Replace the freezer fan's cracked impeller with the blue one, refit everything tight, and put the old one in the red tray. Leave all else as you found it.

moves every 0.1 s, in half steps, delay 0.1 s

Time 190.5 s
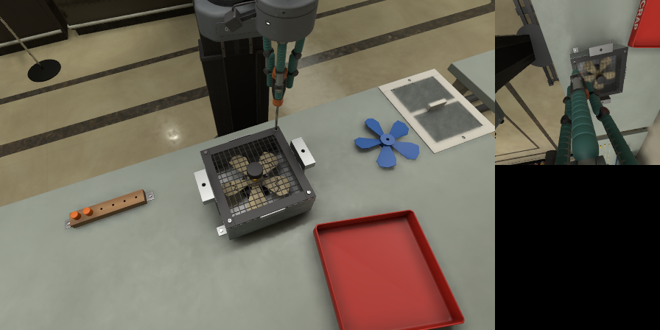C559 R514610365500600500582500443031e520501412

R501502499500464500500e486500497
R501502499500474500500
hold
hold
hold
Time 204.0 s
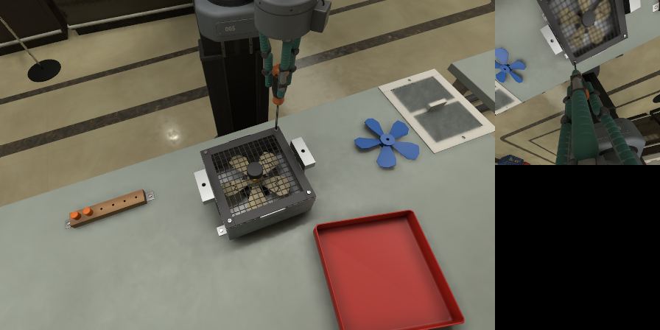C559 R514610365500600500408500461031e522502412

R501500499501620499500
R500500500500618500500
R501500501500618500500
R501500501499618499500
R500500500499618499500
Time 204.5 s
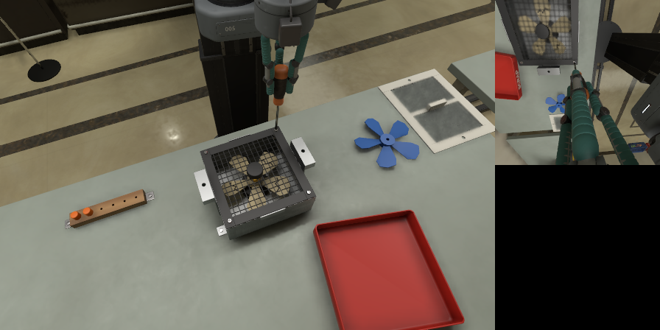C559 R514610365500600500423500564031e522502413

R500500500500620500500
R501500499501620499500
R501500499500618500500
R500500500500618500500
R500500500500618500500
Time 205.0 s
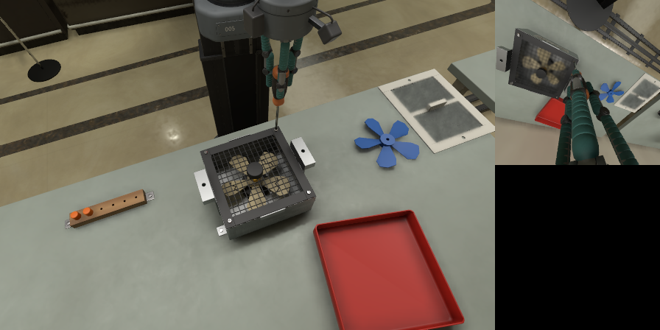C559 R514610365500600500523500597031e523502412

R500502500500618500500
R500506500500602500500
R500506500500522500500
R500504500500434500500
R500504500500390500500
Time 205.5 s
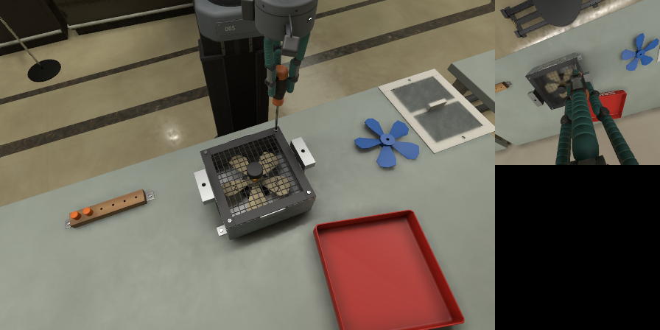C559 R514610365500600500560500580031e523502412

R500504500500380500500
R500504500500378500500
R500504500500378500500e503504500
R500504500500378500500
R501504501499380501500
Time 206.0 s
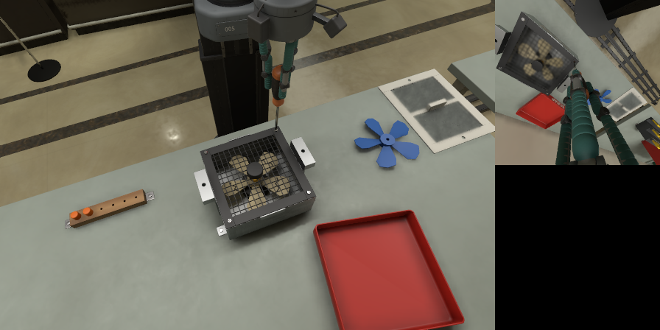C559 R513610365500600500456500590031e523502412

R501504501500380500500
R500504500500378500500
R500504500500378500500
R500504500500378500500
R500504500500378500500
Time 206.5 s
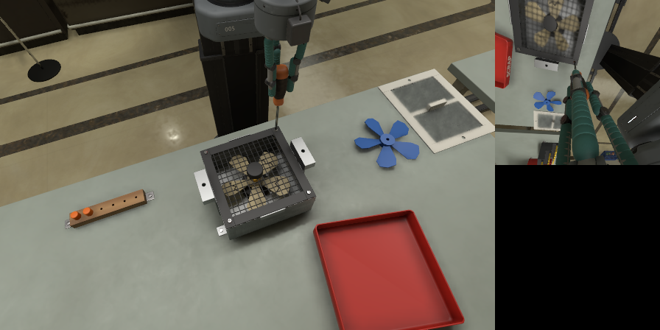C559 R514610365500600499400500502031e522502412

R500504500500380500500
R500504500500380500500
R500504500501378501500
R501504499501378501500
R500504500500378500500e500500494
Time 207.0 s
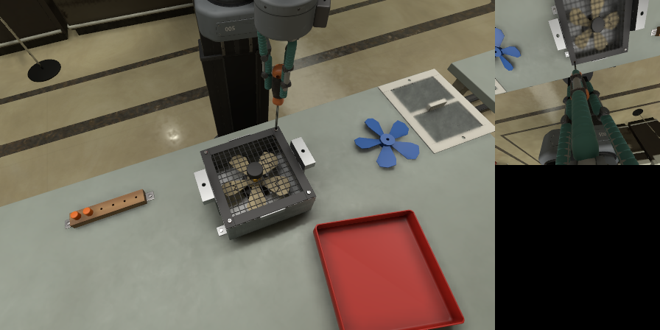C559 R514610365500600500453500412031e521501412

R500504500500378500500
R501504501500380500500
R500504500501380501500e500502497
R500504500501384501500
R500504500500416500500
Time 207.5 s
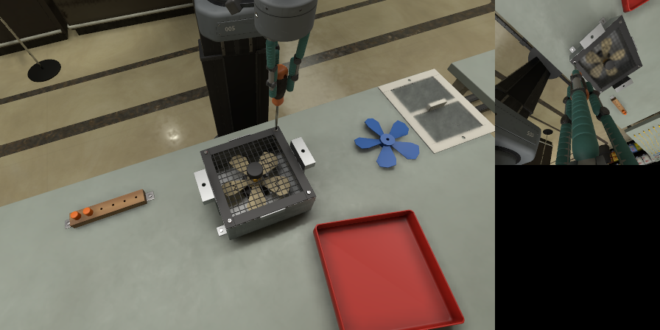C559 R514610365500600500555500417031e521501412

R499504501500450500500
R500504500500466500500
R500504500500468500500
R500504500500468500500
R500504500500470500500
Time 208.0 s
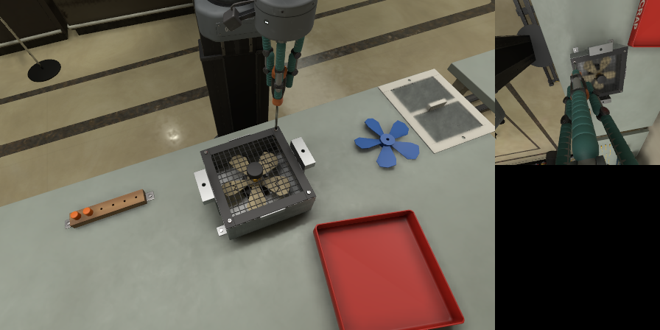C559 R513610365500600500581500441031e520501412

R500504500500470500500
R500504500500470500500e483498498
R500504500500476500500e476498499
hold
hold
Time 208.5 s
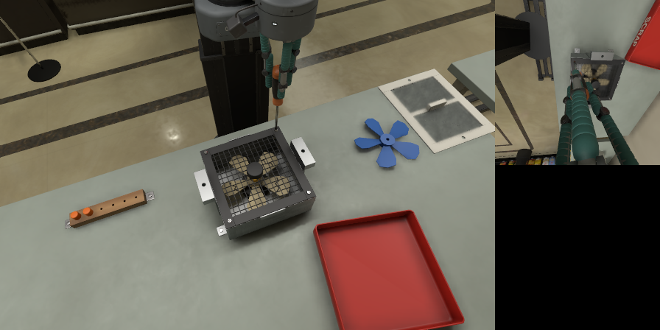C559 R513610365500600500591500459031e517501412

hold
hold
R500500500
R499498501500506500500
R499498501500548500500
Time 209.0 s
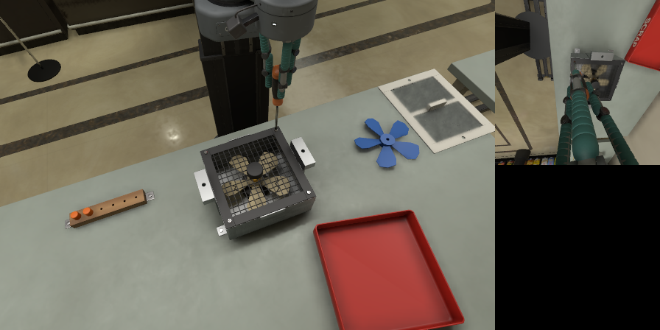C559 R513610365500600500590500457031e517501412

R500498500500592500500e518500498
R500498500501614501500e528502497
R501498501501618501500
R501500501501618501500
R499500501500618500500
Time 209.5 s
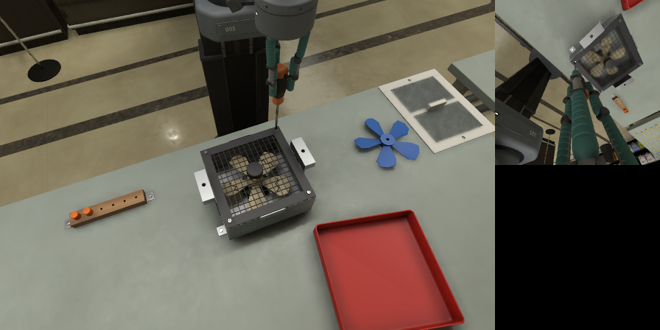C559 R514609365500600500514500401031e521501412

R499500501500618500500
R500500500500618500500
R501500501500618500500
R501500501500618500500
R500500500501618499500
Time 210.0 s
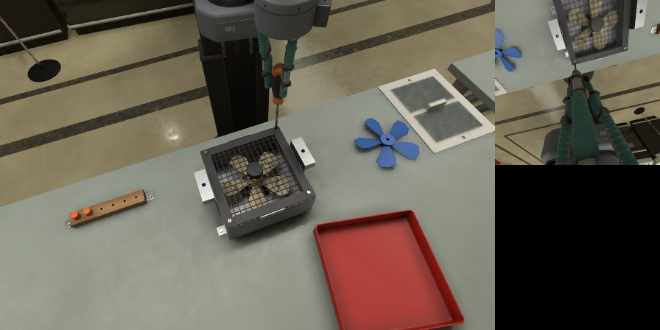C559 R514609365500600500419500442031e522502413

R500500500501620499500
R501500499500620500500
R503500500500618500500
R500500500500618500500
R500500500499618499500
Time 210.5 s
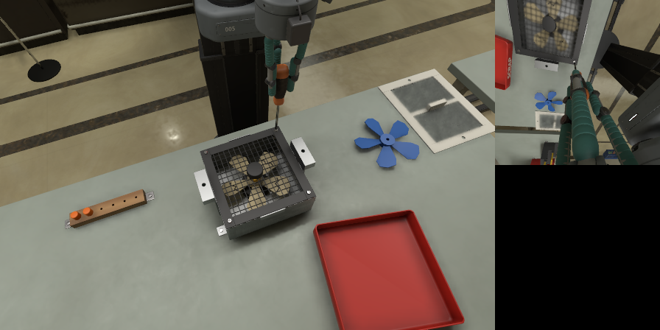C559 R514609365500600500411500546031e522502412

R500500500499618499500
R500500500500618500500
R500500500500618500500
R501500499500618500500
R501500499500618500500
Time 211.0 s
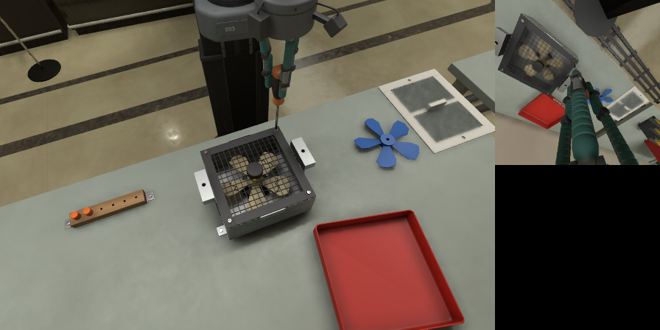C559 R514610365500600500501500600031e523502413

R500500500500618500500
R500504500499618499500
R500506500500604500500
R500504500500522500500
R500504500500434500500
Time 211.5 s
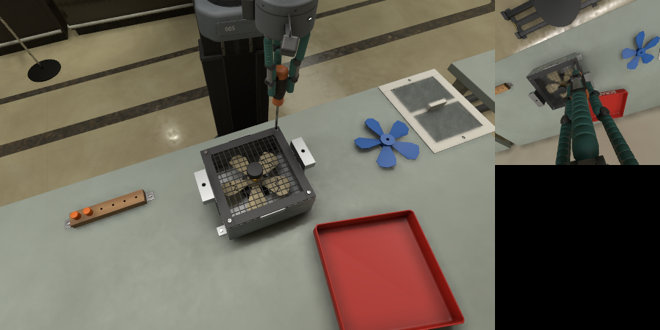C559 R514610365500600500573500568031e523502413

R500504500500388500500
R500504500500380500500
R500504500500378500500
R500504500500378500500e503504497
R500504500500380500500
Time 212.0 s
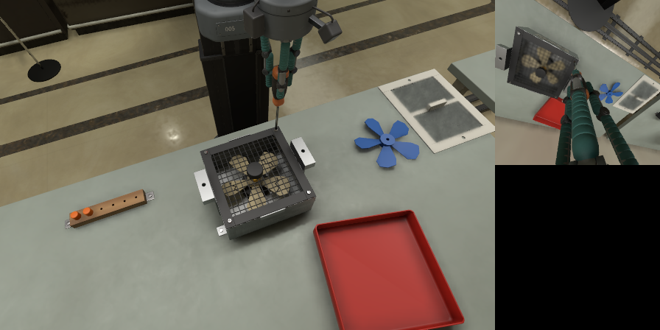C559 R513610365501600500476500597031e523502412

R501504501499380501500
R501504501499378501500
R500504500500378500500
R499504499501378499500
R500504500500378500500
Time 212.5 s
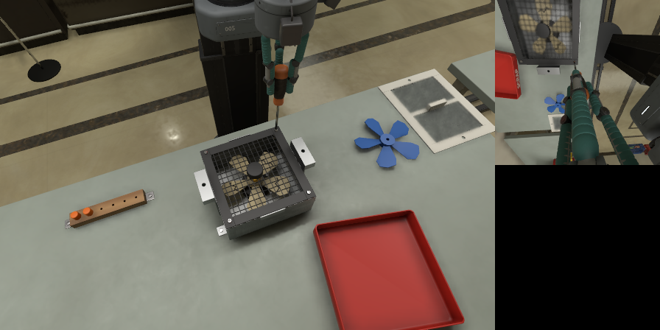C559 R513610365500600500403501523031e522502412

R500504500500380500500
R501504501500380500500
R500504500500378500500
R500504500500378500500
R500504500500378500500
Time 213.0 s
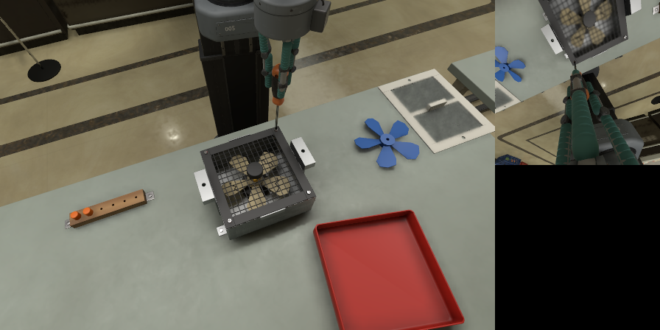C559 R513610365500600500435500424031e521501412

R500504500501378501500e501502496
R500504500501380501500
R501504501500380500500
R501504501500378500500
R500504500500384500500
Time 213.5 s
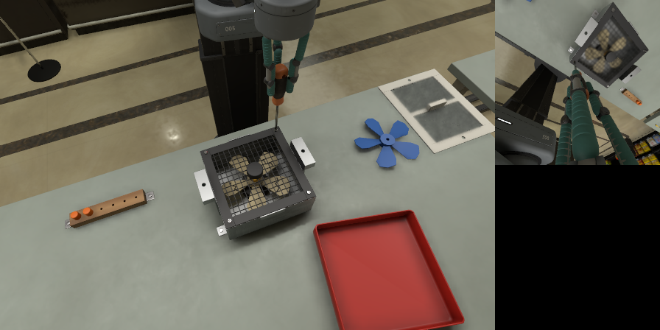C559 R513610365500600500537500407031e521501412

R500504500500416500500
R500504500500450500500
R500504500500466500500
R500504500500468500500
R500504500500470500500
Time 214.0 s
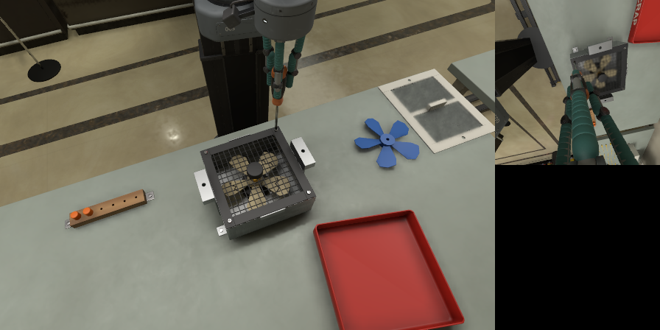C559 R513610365500600500578500437031e520501412

R500504500500470500500
R501504501500470500500
R501504501500470500500e484498499
R500504500500476500500e477498498
hold
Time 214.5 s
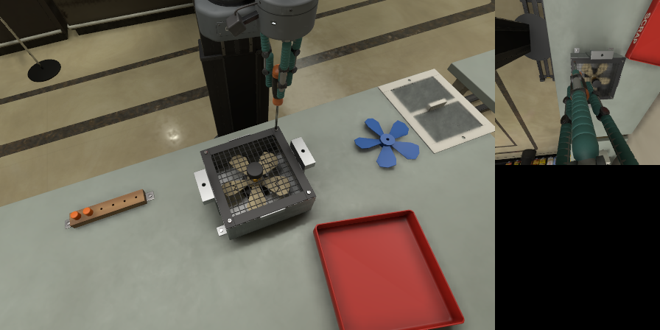C559 R514610365500600500591500457031e517501412

hold
hold
hold
R500496500
R500486500500500500500
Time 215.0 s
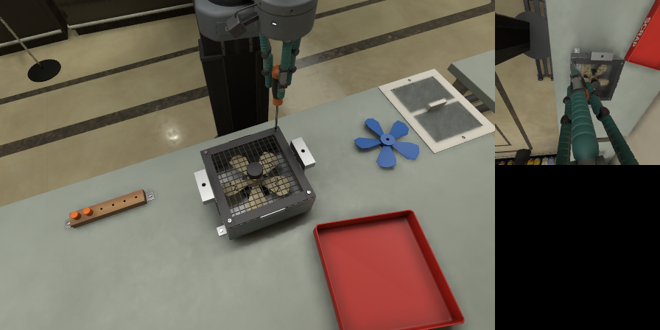C559 R514610365500600500591500458031e517501412

R508466497500512500500
R520452494500528500500
R534458488501550501500
R542476482501564501500
R536494482500554500500
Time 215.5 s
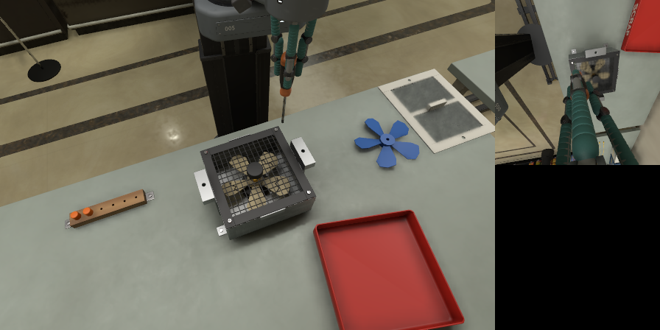C559 R520600362499600501572501431031e519501415

R525506488499536499500
R510506496499518499500
hold
R500500500
R500500500500502500500
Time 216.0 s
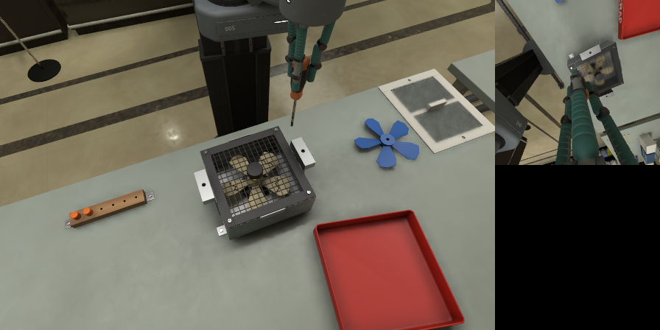C559 R523601360499600500559500420031e520501413

hold
hold
R501500496500516500500
R501500490500536500500
R504500482500564500500
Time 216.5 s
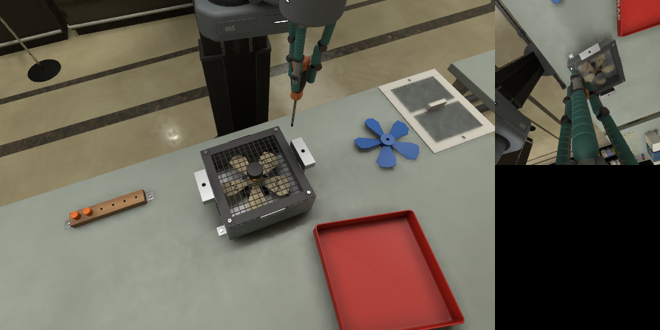C559 R523601360499600500548501412031e520501412

R504500476499590499500
R504500473499604499500
R505500472499612499500
R506500470499614499500
R505500469499614499500
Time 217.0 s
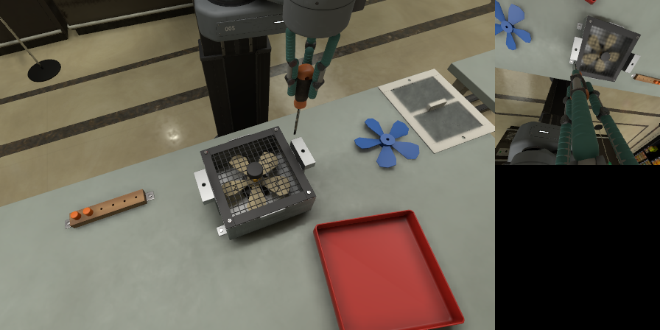C559 R524601352500600500457500410031e522502405

R506500470500614500500
R506500470500614500500
R506500470497616500500
R506500470497616500500
R505500472499614499500
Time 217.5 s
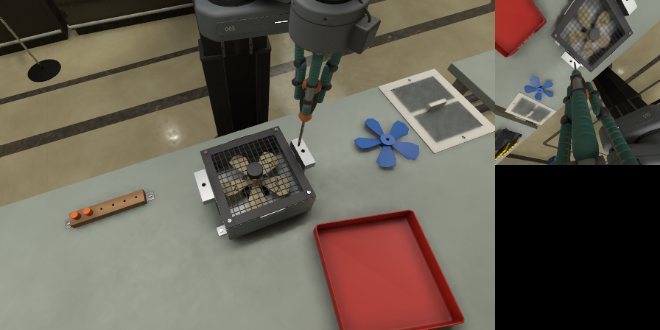C559 R526601344500600500400500505031e524504398

R506500470499614499500
R505500469500614500500
R505500469500614500500
R508500469497614500500e511520477
R508500469497616500500
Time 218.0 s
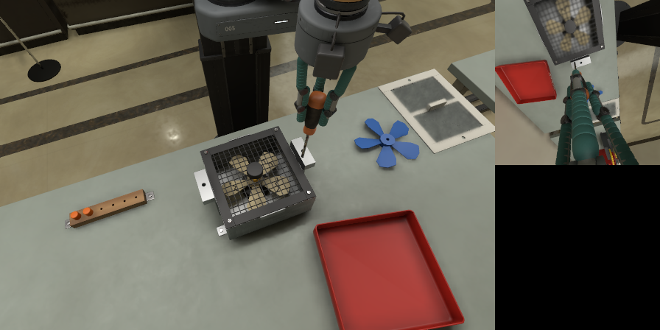C559 R527602336500600500446500584031e525508391

R506500470499616501500
R506500467500614500500
R505500466499614499500
R505500466497614500500
R506500470497614500500
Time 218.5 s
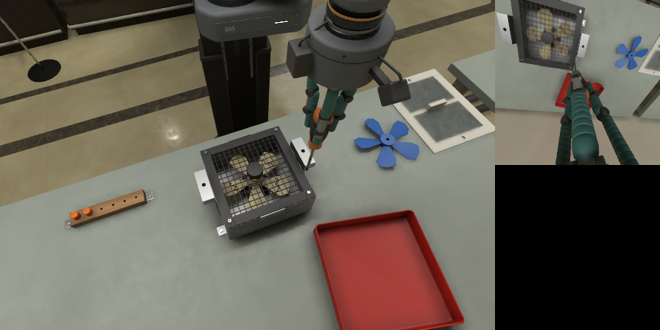C559 R529602327500600500548500588031e527513384

R506502470500614500500
R505502469500610500500
R504504470499600499500
R502502480499576499500
R501502490500548500500
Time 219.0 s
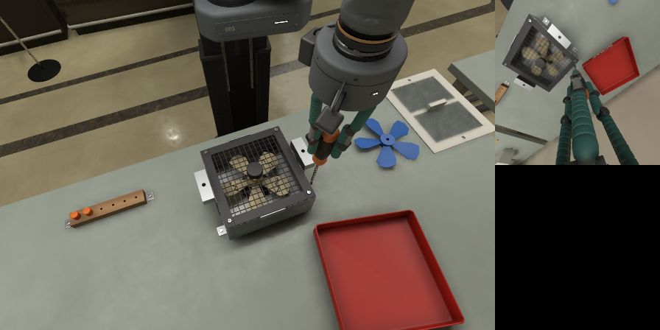C559 R530603320500600500599500515031e527517378

R500500494500524500500
hold
hold
hold
hold
hold
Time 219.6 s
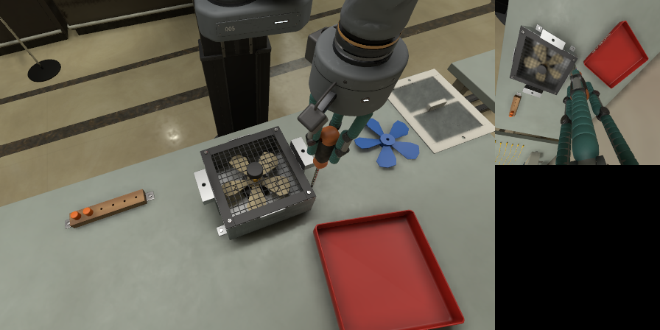C559 R530603319500600500600500504031e527518377

hold
R501512501
R500524503
R500528503
R500524500
R500518500499500501500
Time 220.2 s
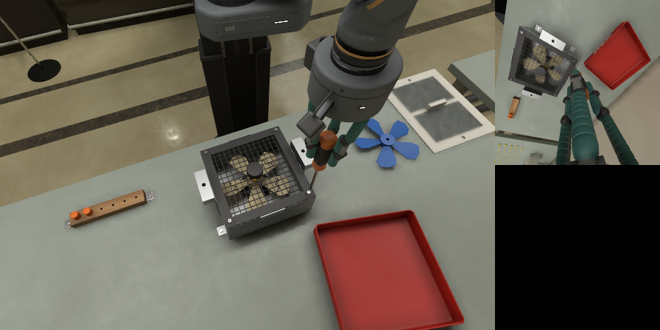C559 R530607319500600500600500504031e528519376

R500514500
R500510500
R499508499e501508501
Re501508501
hold
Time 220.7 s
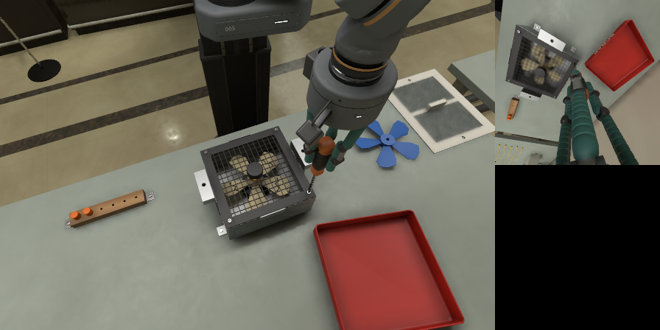C559 R530610319499600500600501504031e528521376

hold
R500504500
R500506500
hold
hold
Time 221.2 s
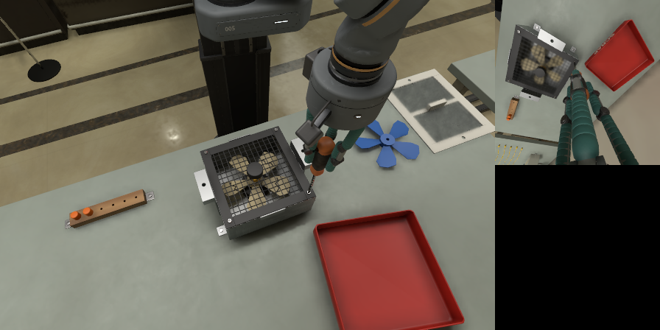C559 R530610319499600500600501504031e528521376

R501504499500452500500
R503504500500404500500
R503504500501382499500
R501504501501380499500
R501504501501380499500
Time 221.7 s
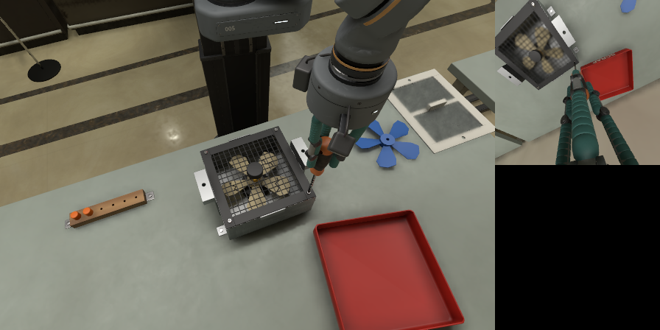C559 R530610319499600500576501565031e528519376

R501504501500382500500
R501504501500380500500
R501504501501380499500
R501504501501380499500e496498496
R501504501501380499500
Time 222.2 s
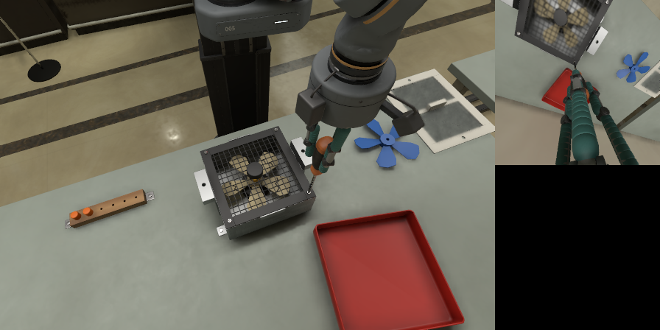C559 R530610320500600499477501597031e526517376

R501504501501380499500
R501504501501380499500
R500504500501382499500
R501504501501380499500
R501504501500380500500
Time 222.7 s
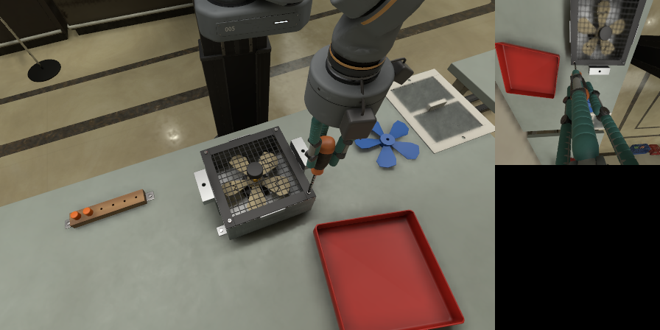C559 R530610320500600499403500524031e525514375

R501504501501380501500
R500504500503380500500
R499504499503380500500
R500504500501380499500e496500493
R500504500500380500500
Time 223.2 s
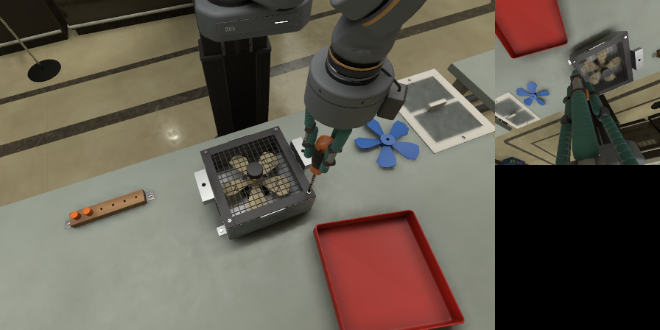C559 R529610320500600500435500424031e522513373

R503504500500380503500
R503504500501380501500
R501504499503382500500
R500504500501380499500
R501504501500380500500
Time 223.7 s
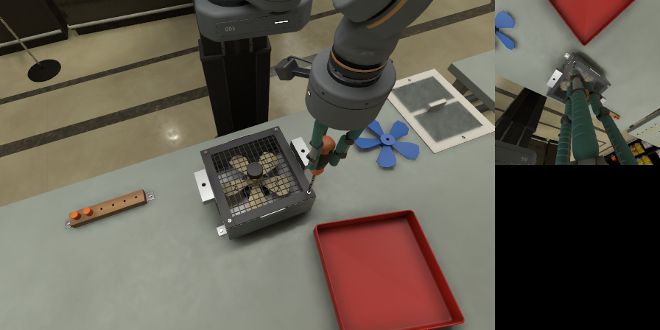C559 R530610319500600500537500407031e520512372

R501504501500388500500
R501504499500430500500
R500504500500474500500
R500504500500494500500
hold
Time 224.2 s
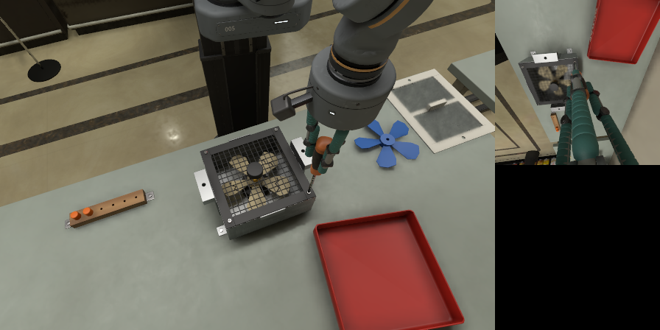C559 R530610319500600500585500448031e519511371

hold
R500500500
R500498500500508500500
R500496500500550500500
R500496500500592500500e514504505
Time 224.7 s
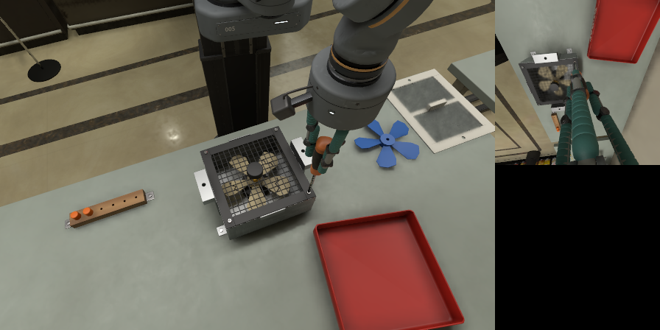C559 R530610319500600500577500436031e519511372

R500498500500614500500
R501500501500618500500
R500500500500618500500
R497500500500616500500
R499500501500618500500
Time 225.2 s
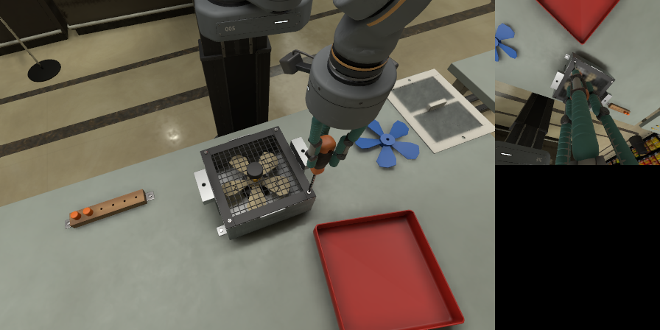C559 R530610319500600500481500402031e522512373

R501500501500618500500
R501500501500618500500
R500500500500618500500
R500500500500618500500
R500500500500618500500e512510508
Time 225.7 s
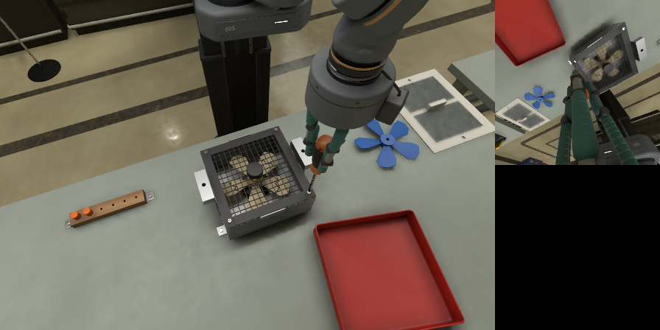C559 R530610320500600500404500472031e524514373

R501500501499618499500
R501500501499618499500
R501500501500618500500
R500500500500618500500
R501500499500618500500
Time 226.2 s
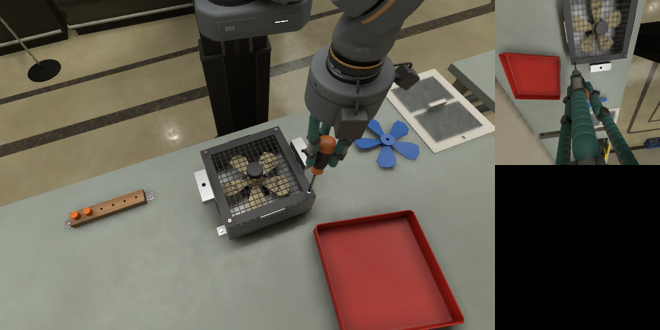C559 R530610320500600500432500573031e526516375

R501500499500618500500
R501500499499620499500
R500500500499618499500
R500500500499618499500
R501500499500618500500e507516504
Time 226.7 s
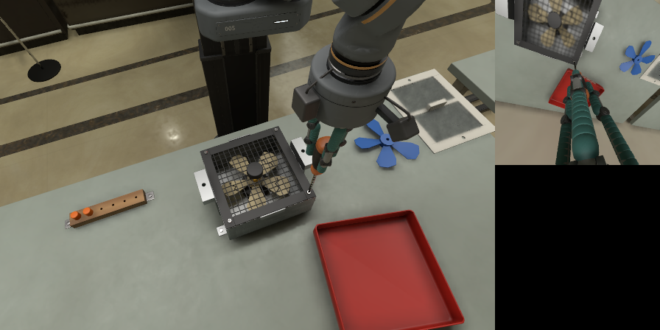C559 R530610320500600499534501594031e527517376

R501504499500618500500
R500506500500602500500
R500504500499522499500
R500504500500434500500
R501504499500390500500
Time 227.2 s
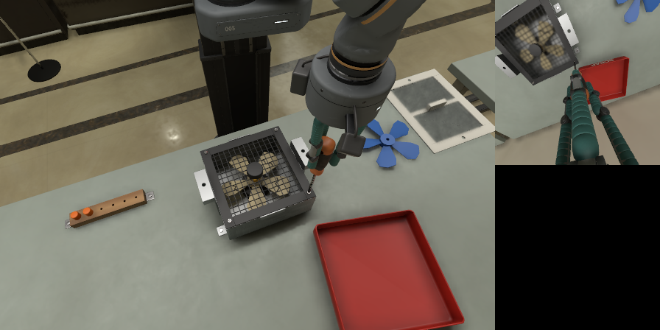C559 R530610320500600499569501573031e528519376

R501504499500380500500
R500504500500378500500
R500504500500378500500
R500504500500380500500
R500504500500380500500
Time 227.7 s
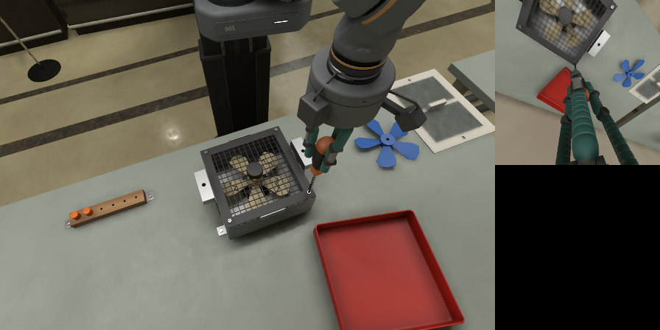C559 R530610320500600499467501594031e526516376

R500504500501378499500
R500504500501378499500e497502494
R501504499500380500500
R501504501500380500500
R500504500500378500500
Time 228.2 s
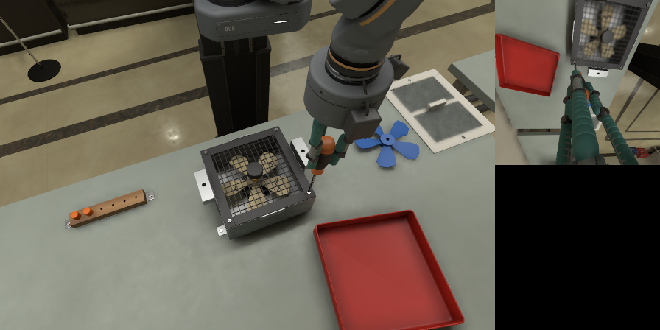C559 R530610320500600499401500514031e525515375

R499504499501378499500
R500504497500380500500
R501504499500380500500
R501504499500378500500
R501504499500378500500
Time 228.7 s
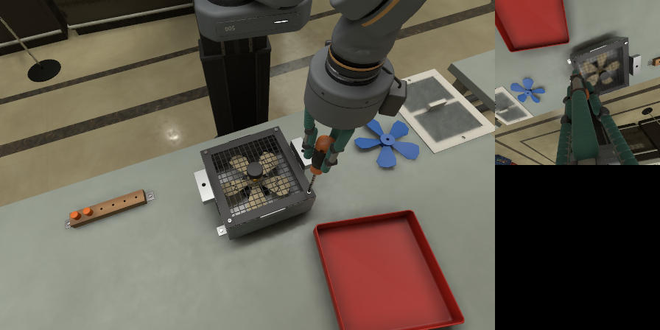C559 R530610320500600500443500418031e523513373

R500504500500380500500
R500504500500380500500
R501504499500380500500
R501504499500378500500
R501504499500378500500
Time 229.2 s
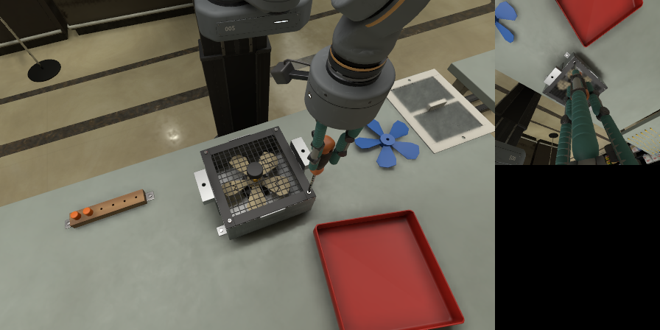C559 R530610319500600500547500412031e520511372

R500504500500388500500e496498499
R500504500500428500500
R501504501500472500500
hold
R500504500
